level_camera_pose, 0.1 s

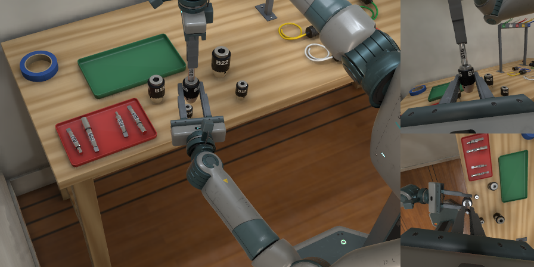R 10 949 993, 2 100 0, -12 0 99, 14. L 8 1056 998, -14 -1 99, 99 0 14, 42. Camera 1242, 2 78 63, 100 -3 0
R502737498502600500488500599014 L502764500486499599599500514042

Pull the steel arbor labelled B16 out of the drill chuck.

R503736498500600500488500599000 L502762500487499599599500513032
